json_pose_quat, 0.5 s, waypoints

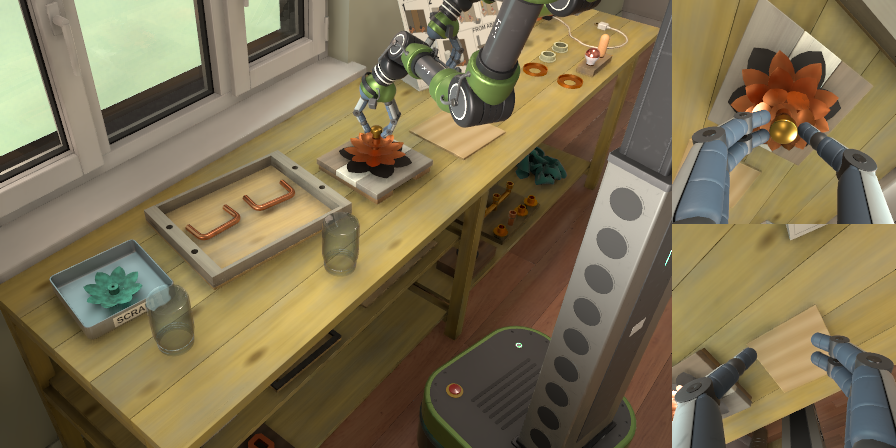R 675 -211 169, 0 0 -100, -31 -95 0, 59, tips 0 -39 145, 12 38 147, -12 37 147. L 568 109 131, -1 -1 -100, 82 57 -2, 30, tips 0 24 146, 12 -23 147, -12 -23 146. Base. Camera -541 1098 1059, 60 -47 -64, -61 -79 1
{"right": {"position": [0.675, -0.211, 0.169], "rotation": [0.000, -0.988, 0.156, 0.002], "gripper": 0.059, "thumb": [0.000, -0.039, 0.145], "index": [0.012, 0.038, 0.147], "middle": [-0.012, 0.037, 0.147]}, "left": {"position": [0.568, 0.109, 0.131], "rotation": [0.003, -0.463, -0.886, 0.008], "gripper": 0.030, "thumb": [0.000, 0.024, 0.146], "index": [0.012, -0.023, 0.147], "middle": [-0.012, -0.023, 0.146]}, "base": [0.000, 0.000, 0.000]}

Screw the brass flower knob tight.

{"right": {"gripper": 0.060, "middle": [-0.012, 0.038, 0.147]}, "left": {"position": [0.570, 0.109, 0.133], "rotation": [-0.001, 0.160, -0.987, -0.001], "gripper": 0.032, "thumb": [0.000, 0.025, 0.146], "middle": [-0.012, -0.024, 0.147]}}
